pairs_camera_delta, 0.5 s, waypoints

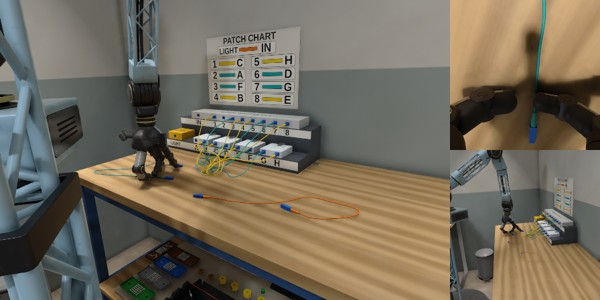R -246 92 934, 2 97 25, 29 -24 93, 17, tips 0 -21 158, 30 124 157, 0 19 160, -30 121 160. Base. Camera 347, -4 -96 -28

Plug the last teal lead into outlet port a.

position x=+13 y=-54 z=+14 rotation rx=+0.2 ry=+0.1 rz=+0.3 grip=+1 thumb thumb_x=+0 thumb_y=+0 thumb_z=+1 index index_x=+0 index_y=+1 index_z=+0 middle middle_x=+0 middle_y=+0 middle_z=+1 ring ring_x=+0 ring_y=+4 ring_z=-3 | base forward=+0 left=+0 turn_left=+0.0
